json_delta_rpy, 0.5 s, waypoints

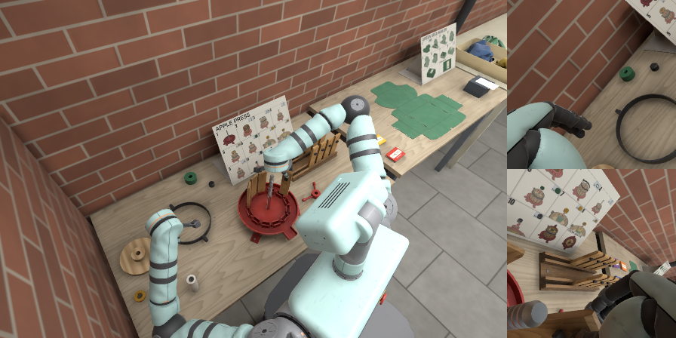R 393 -267 265, -26 -13 -96, 42 -91 1, 6, tips 13 30 105, 17 49 105, 4 48 106. L 528 168 270, -3 -4 -100, -94 34 1, 81, tips 13 10 103, 18 -89 104, 3 -90 105. Base. Camera 63 346 1092, 41 -50 -76, -75 -66 3

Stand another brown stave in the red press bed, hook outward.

{"right": {"position": {"x": 13.2, "y": 113.4, "z": -14.5}, "rotation": {"roll": 0.1, "pitch": 0.5, "yaw": -37.4}, "grip": 0.00, "thumb": {"thumb_x": -0.6, "thumb_y": 11.0, "thumb_z": -3.8}, "index": {"index_x": -0.1, "index_y": -5.6, "index_z": -1.8}, "middle": {"middle_x": -0.2, "middle_y": -4.6, "middle_z": -2.0}}, "left": {"position": {"x": 0.0, "y": 0.2, "z": 0.1}}, "base": {"forward": -0.1, "left": 0.0, "turn_left": 0.0}}
